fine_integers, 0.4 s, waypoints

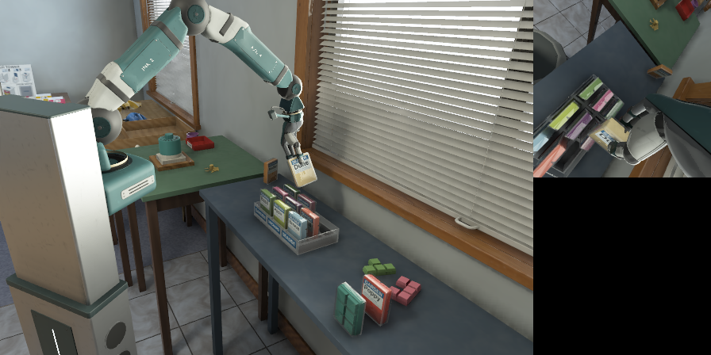R 502 -357 208, -26 -55 -79, 58 56 -59, 19, tips 15 29 124, 21 64 126, 4 64 125. Base. Camera -582 -727 643, 84 37 -39, 41 -91 2
50212,-35698,20767,-10480,-27343,9954,1945,1546,2945,12372,2085,6358,12552,398,6421,12473,0,0,0

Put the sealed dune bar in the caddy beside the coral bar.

46582,-38913,21121,-17930,-22988,8146,456,1763,5389,11477,2006,4441,11852,437,5444,12088,0,-1,0
